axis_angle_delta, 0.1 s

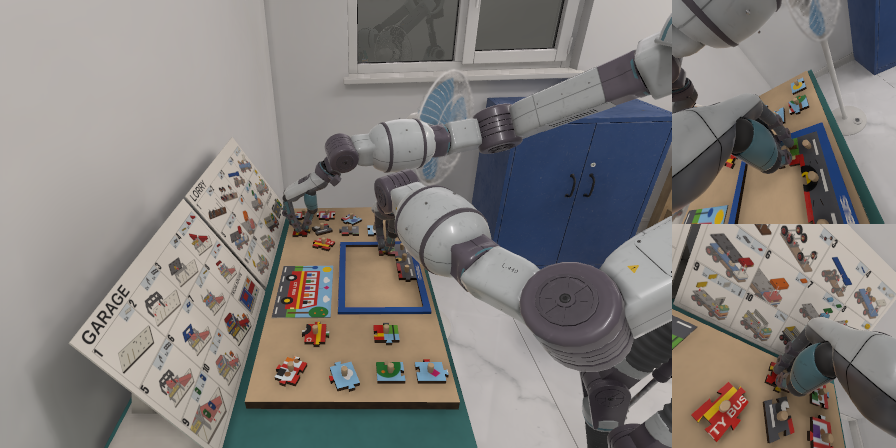R 923 -273 850, 4 0 -100, 100 0 4, 0, tips 22 48 153, 34 64 155, 9 69 155. L 667 -196 849, 1 -4 -100, -34 94 -4, 0, tips 21 -46 153, 34 -69 154, 8 -64 154. Base. Camera 648 749 1451, 14 -86 -50, -99 -15 -3

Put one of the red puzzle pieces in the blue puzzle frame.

right position: 0.0 0.0 0.0; gripper: 0.0; thumb: 0.1 0.6 -0.2; index: -0.1 -0.2 -0.1; middle: 0.0 -0.3 -0.1
left position: -0.1 -0.1 -0.1; rotation: -0.37 0.89 -0.27 0.1; gripper: 0.2; thumb: 0.0 0.0 0.0; index: 0.0 -0.1 0.0; middle: 0.0 -0.2 0.0
base: 0.0 0.0 0.0
